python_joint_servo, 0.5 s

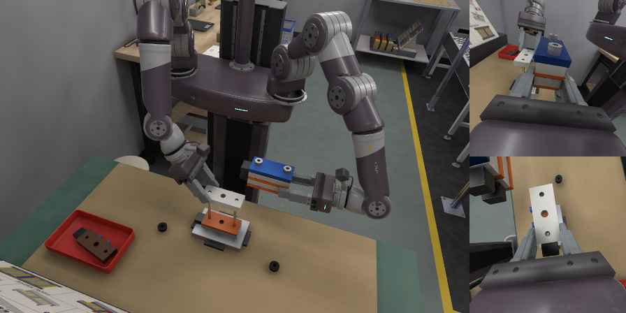R joints -20 39 18 101 79 34 38, 425 76 173, 0 59 -81, 100 0 1, 46. L joints 46 41 73 32 -133 -108 -156, 351 265 202, 0 -99 -11, -100 0 0, 52. Torso joints 839. Base. Camera 926 283 784, -72 -21 -66, -32 94 6
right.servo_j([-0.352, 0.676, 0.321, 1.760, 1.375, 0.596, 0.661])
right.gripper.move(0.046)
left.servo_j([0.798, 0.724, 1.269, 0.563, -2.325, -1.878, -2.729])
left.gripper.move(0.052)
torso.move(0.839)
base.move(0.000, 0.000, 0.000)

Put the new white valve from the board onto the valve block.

right.servo_j([-0.353, 0.794, 0.402, 1.650, 1.509, 0.587, 0.501])
right.gripper.move(0.035)
left.servo_j([0.800, 0.733, 1.264, 0.560, -2.321, -1.889, -2.729])
left.gripper.move(0.042)
